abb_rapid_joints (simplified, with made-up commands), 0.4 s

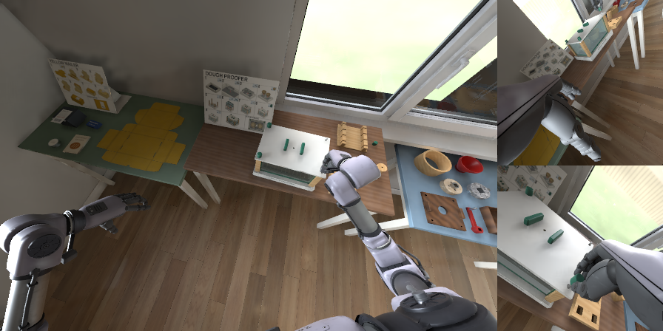R joints -7 33 131 8 -93 47, 410 -408 1094, 0 0 -100, 86 -52 0, 12, tips 15 35 124, 22 63 125, 5 61 125, -12 43 55, -28 41 50. L joints 5 51 121 78 -82 -32, 435 339 1114, 0 0 -100, -50 87 0, 96, tips 15 12 123, 26 -105 124, 5 -106 125, -16 -106 122, -40 -102 103. Torso joints 610. Base. Head -17 63. Camera 220 -19 1703, 43 -13 -89, -30 -95 0
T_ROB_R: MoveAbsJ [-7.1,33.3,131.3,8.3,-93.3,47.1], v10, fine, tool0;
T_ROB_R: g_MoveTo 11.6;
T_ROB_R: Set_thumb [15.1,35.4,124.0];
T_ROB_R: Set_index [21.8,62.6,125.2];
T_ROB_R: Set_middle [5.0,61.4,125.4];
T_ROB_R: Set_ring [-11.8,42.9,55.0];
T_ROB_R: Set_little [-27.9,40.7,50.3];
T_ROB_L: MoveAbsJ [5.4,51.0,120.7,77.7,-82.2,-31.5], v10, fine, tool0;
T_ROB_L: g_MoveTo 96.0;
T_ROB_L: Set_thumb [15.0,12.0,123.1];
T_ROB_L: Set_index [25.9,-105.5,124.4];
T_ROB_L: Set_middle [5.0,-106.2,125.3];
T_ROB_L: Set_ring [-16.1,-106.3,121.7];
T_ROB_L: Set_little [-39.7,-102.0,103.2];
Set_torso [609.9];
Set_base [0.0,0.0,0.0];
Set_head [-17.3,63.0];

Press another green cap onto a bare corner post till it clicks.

T_ROB_R: MoveAbsJ [-9.4,30.2,130.9,2.8,-89.4,44.8], v60, fine, tool0;
T_ROB_R: g_MoveTo 0.0;
T_ROB_R: Set_thumb [20.2,67.3,109.0];
T_ROB_R: Set_index [20.8,44.5,118.2];
T_ROB_R: Set_middle [5.0,43.7,116.5];
T_ROB_R: Set_ring [-11.8,42.9,55.9];
T_ROB_R: Set_little [-27.7,40.7,50.2];
T_ROB_L: MoveAbsJ [5.6,50.7,120.7,77.5,-82.4,-31.5], v10, fine, tool0;
T_ROB_L: Set_thumb [15.0,11.9,123.1];
T_ROB_L: Set_index [25.9,-105.4,124.4];
Set_head [-17.1,63.0];
